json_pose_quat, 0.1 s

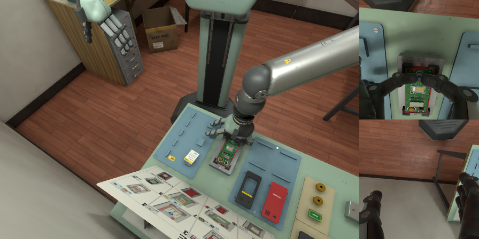R 401 -290 286, 0 0 -100, 0 100 0, 126, tips 0 -75 145, 23 74 147, 0 74 147, -23 74 147. L 470 194 26, 0 0 -100, 16 99 0, 4, tips 0 12 129, 23 -95 135, 0 -10 131, -23 -94 137. Base. Camera 825 151 660, -49 -23 -84, -36 93 -5
{"right": {"position": [0.401, -0.290, 0.286], "rotation": [0.001, 0.000, -1.000, 0.000], "gripper": 0.126, "thumb": [0.000, -0.075, 0.145], "index": [0.023, 0.074, 0.147], "middle": [0.000, 0.074, 0.147], "ring": [-0.023, 0.074, 0.147]}, "left": {"position": [0.470, 0.194, 0.026], "rotation": [0.001, -0.083, -0.997, -0.002], "gripper": 0.004, "thumb": [0.000, 0.012, 0.129], "index": [0.023, -0.095, 0.135], "middle": [0.000, -0.010, 0.131], "ring": [-0.023, -0.094, 0.137]}, "base": [0.000, 0.000, 0.000]}

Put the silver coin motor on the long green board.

{"left": {"position": [0.470, 0.194, 0.023], "gripper": 0.000, "thumb": [0.000, 0.010, 0.128], "index": [0.023, -0.096, 0.134], "middle": [0.000, -0.008, 0.130], "ring": [-0.023, -0.098, 0.132]}}
